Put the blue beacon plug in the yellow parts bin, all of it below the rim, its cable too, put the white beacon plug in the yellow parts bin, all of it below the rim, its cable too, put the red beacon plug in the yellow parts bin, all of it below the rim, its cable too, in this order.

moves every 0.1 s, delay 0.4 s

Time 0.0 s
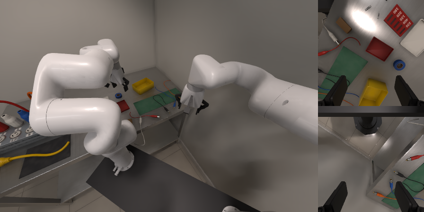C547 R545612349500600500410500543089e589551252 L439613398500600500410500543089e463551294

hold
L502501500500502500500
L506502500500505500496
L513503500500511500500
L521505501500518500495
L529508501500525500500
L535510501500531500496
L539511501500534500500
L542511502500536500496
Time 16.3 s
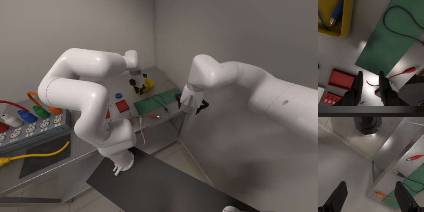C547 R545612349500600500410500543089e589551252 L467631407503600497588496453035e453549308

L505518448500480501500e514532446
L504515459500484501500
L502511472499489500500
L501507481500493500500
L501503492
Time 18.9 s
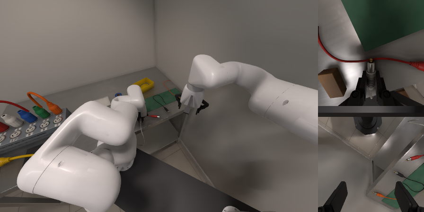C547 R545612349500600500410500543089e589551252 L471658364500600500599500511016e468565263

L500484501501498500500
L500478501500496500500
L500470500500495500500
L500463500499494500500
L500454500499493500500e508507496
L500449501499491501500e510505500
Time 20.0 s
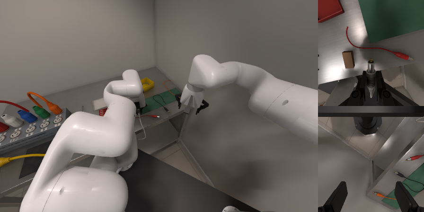C547 R545612349500600500410500543089e589551252 L471633365500600501597500525016e471571257

L486470529500481500500
L482478536500479500500
L480483542500477500500
L477488548500476500500
L475491551501475500500
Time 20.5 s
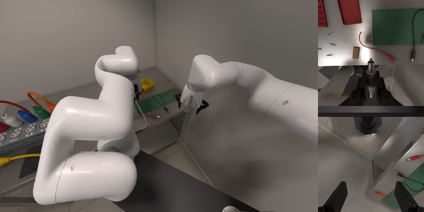C547 R545612349500600500410500543089e589551252 L467610372500600500587500549016e475566266

L475493551501474500500
L474494552502473500500e479485548
L475494551501474500500e473488546
L476494550502474500500
L476495549501474500500
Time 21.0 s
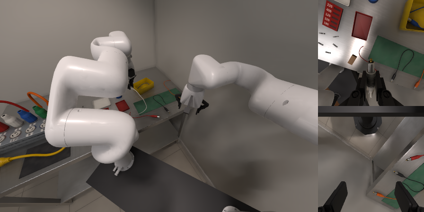C547 R545612349500600500410500543089e589551252 L456603394500600500560500580016e472555288

L477495546501474500500
L479495545501474500500
L480495544501474500500
L481497541501475500500
L482498538501476500500
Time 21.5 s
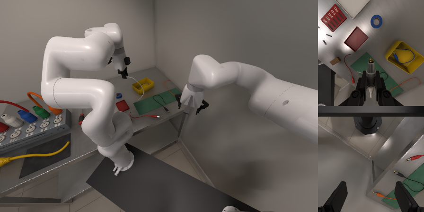C547 R545612349500600500410500543089e589551252 L444600420500600501518499598016e456549311

L484499534501478500500
L486500530501481500500
L489499524501484500500
L492499519501488500500
L494500513500492500500
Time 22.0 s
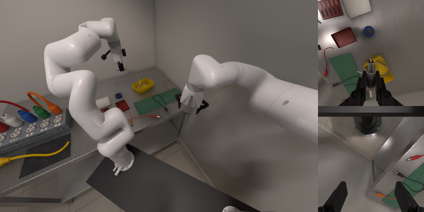C547 R545612349500600500410500543089e589551252 L434597440500600503474498596016e433555333

L496499508500495500500
L498499504500497501500
hold
hold
hold
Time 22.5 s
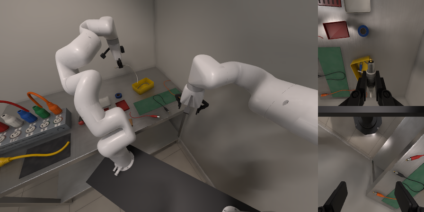C547 R545612349500600500410500543089e589551252 L429597450500600503453497588016e430563346

hold
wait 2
L499505499500501500500
L499512499501503500500
L500524499501505501500
L505533499502507502500
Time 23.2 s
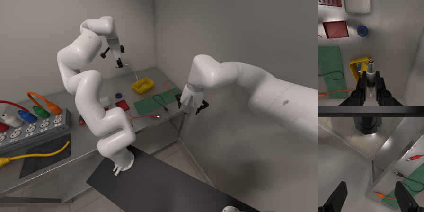C547 R545612349500600500410500543089e589551252 L429597451499600503451497587016e430564348

L514539501502508503500e498492487
L521540503502508503500
L530538506502508503500
L534535506502508503500
L537532507502507503500
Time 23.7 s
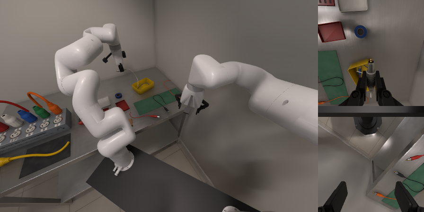C547 R545612350500600500410500543089e589551252 L430610451497600505459494591016e429561342

L538532507501507502500
L537533508501506502500
L535534508501506502500
L527536507502505502500e501510514
L518537507501503502500
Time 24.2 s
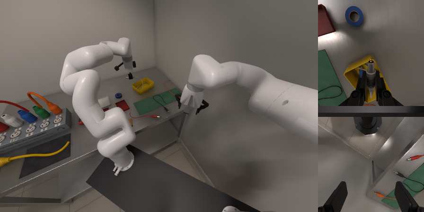C547 R545612349500600500410500543089e589551252 L447628454493599507472491596016e431561344

L507536506
L504533505501501500500
L498527503
L498523502
L499516501
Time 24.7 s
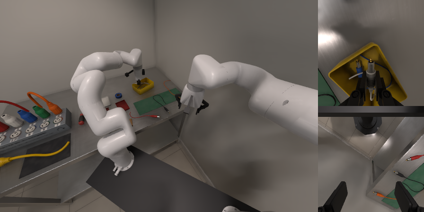C547 R545612349500600500410500543089e589551252 L459644457491599509479489597016e432566350

L499510501
hold
hold
L500500500
hold
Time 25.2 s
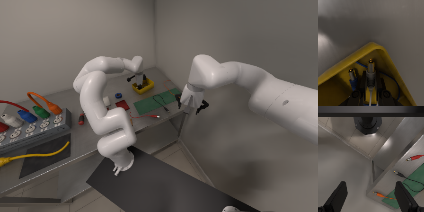C547 R545612349500600500410500543089e589551252 L459656458491599510479489597016e432569354

hold
L500500500500500500510
hold
hold
hold
